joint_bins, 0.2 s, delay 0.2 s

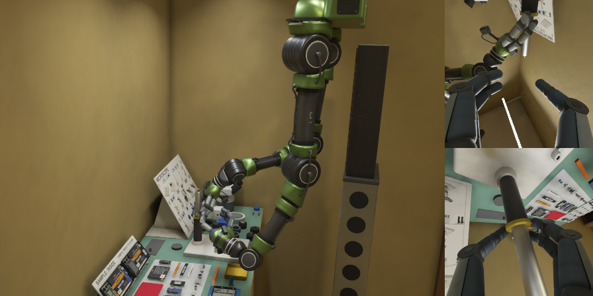R joints -39 -1 81 -38 -46 -62, 492 97 927, 34 59 -73, -74 65 18, 32, tips 0 -26 146, 12 27 147, -12 20 146. L joints 41 -7 43 133 -86 129, 382 204 987, 55 -74 38, 78 62 6, 54, tips 0 36 145, 12 -35 146, -12 -35 146. Torso joints 832. Base. Camera -105 1579 1591, 31 -92 -23, -95 -32 3

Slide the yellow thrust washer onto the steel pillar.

128 128 128 128 128 128 79 128 125 128 128 131 128 128 131 128 128 128 128 128 128 128 110 128 128 128 128 128 128 128 128 128 128 128 128 128
